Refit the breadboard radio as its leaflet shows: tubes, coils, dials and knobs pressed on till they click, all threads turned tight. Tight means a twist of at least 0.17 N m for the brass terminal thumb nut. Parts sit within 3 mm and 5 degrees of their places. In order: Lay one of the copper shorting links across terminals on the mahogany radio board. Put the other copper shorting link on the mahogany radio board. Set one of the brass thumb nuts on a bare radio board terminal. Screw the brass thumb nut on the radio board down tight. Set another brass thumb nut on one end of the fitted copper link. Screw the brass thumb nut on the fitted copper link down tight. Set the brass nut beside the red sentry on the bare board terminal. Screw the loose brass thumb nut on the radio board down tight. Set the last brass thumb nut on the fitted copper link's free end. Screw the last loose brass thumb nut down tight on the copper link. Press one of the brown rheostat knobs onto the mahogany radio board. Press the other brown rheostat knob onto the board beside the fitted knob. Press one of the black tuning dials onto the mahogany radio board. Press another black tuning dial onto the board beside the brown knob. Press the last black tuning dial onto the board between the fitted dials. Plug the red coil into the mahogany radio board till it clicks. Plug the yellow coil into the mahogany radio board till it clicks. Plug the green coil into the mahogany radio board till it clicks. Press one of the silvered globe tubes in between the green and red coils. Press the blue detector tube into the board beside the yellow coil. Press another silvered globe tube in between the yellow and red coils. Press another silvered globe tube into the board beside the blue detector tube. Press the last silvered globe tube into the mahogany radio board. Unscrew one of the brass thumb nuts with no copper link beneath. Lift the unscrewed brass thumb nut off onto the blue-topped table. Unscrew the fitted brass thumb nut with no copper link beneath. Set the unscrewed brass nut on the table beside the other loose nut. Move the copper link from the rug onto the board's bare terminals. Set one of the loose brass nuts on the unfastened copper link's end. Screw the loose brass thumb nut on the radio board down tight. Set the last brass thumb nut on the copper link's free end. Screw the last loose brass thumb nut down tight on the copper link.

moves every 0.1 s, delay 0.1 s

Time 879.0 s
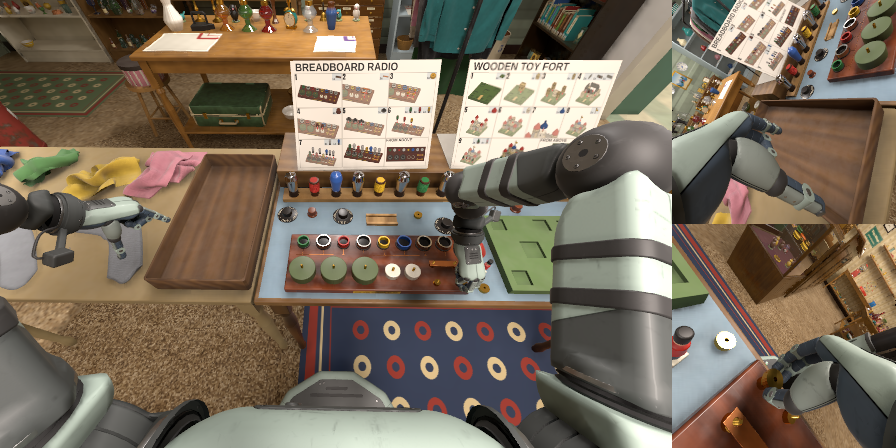C553 R578644318499600501513501401016t512524604i520555605m504552605r491536548e573543303 L405604321500600500449500414061t512511603i513411604m505464562r491466555e428512277

R501501498500494500500t500499500i500501500m500501500
R501501499500487500500
R500501499500471500500i500501500m500501500
R500501499500456500500t500500499i500502500m500501500
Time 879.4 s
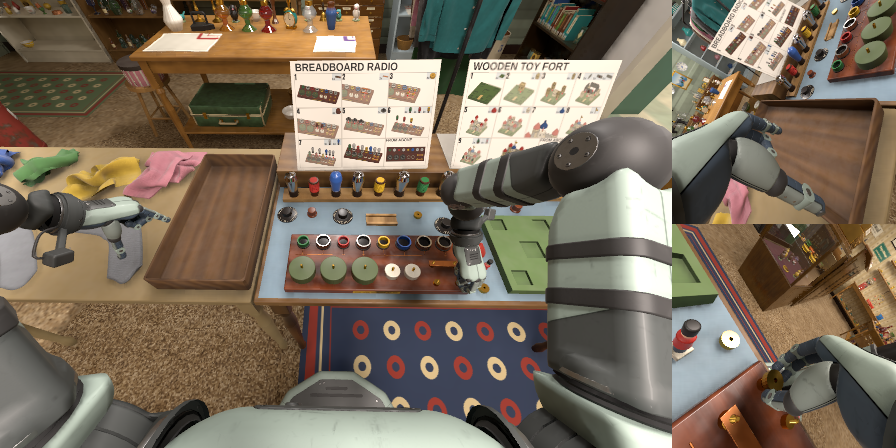C553 R578644317499600501527501404020t512522605i520556605m504553605r491536548e570542303 L405604321499600500449500414061t512511603i513411604m505464562r491466555e428512277

R500500499500448500500t500497500i500504500m500504500
R501500498500447500500t500494500i500507500m500509500r500499503
R501500498501447500500i500505500r500499504
R501501499501447500500t501497500i500502500m501505500r500498505
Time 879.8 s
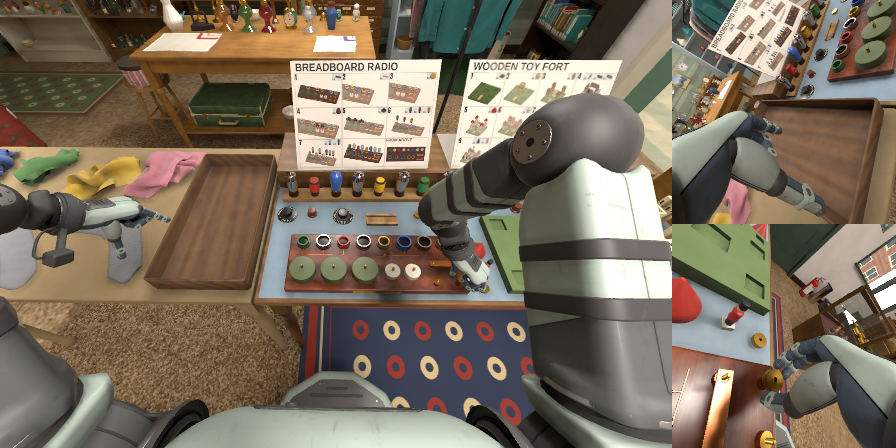C553 R578644317499600500590501457032t512517604i520562605m504561605r491535550e554534301 L405604321500600500449500414061t512511603i513411604m505464562r491466555e428512277

R501501500500447500500r500499505
R501501500500447500500
R501500500500447500500
R501500500501449500500
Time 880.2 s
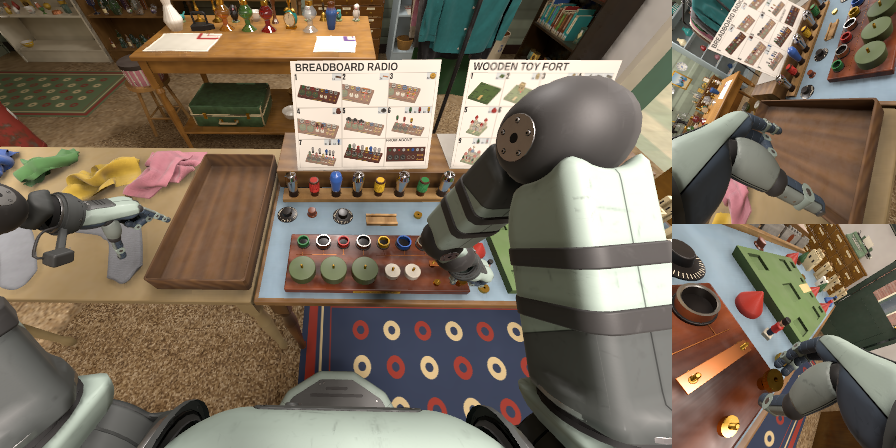C553 R578644317499600500597501524033t513516604i520562605m505562605r492534555e549531299 L405604321500600500449500414061t512511603i513411604m505464562r491466555e428512277

R501500500501454500500
R501501500501461500500e541494494
R501501500500464500500
R501501500500467500500
